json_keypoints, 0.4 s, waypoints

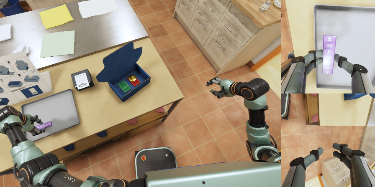R 482 -269 1103, 48 13 -87, 81 32 50, 24, tips 0 -21 145, 12 20 147, -12 20 146. L 391 727 953, -1 0 -100, 95 30 -1, 25, tips 0 23 145, 12 -20 146, -12 -20 146. Base. Camera 183 172 1780, 40 -6 -91, -10 -99 2
{"right": {"points": [424.1, -285.2, 1206.9, 464.1, -276.1, 1092.0, 499.4, -262.2, 1113.7], "thumb": [0.0, -21.0, 145.3], "index": [11.5, 19.8, 146.6], "middle": [-11.5, 19.9, 146.3]}, "left": {"points": [392.2, 727.0, 1073.2, 412.1, 733.4, 952.9, 368.9, 719.9, 953.6], "thumb": [0.0, 22.7, 145.0], "index": [11.5, -19.7, 146.2], "middle": [-11.5, -19.7, 146.3]}, "base": [0.0, 0.0, 0.000]}

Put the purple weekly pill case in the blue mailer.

{"right": {"points": [424.7, -286.1, 1206.8, 463.9, -276.3, 1091.6, 499.8, -262.4, 1113.6], "thumb": [0.0, -20.9, 145.4], "index": [11.5, 20.1, 146.7], "middle": [-11.5, 20.4, 146.4]}, "left": {"points": [406.5, 683.9, 1113.2, 421.5, 685.0, 993.2, 391.1, 684.6, 993.3], "thumb": [0.0, 11.6, 141.5], "index": [11.5, -13.1, 144.2], "middle": [-11.5, -13.1, 144.3]}, "base": [0.1, 0.6, 0.000]}
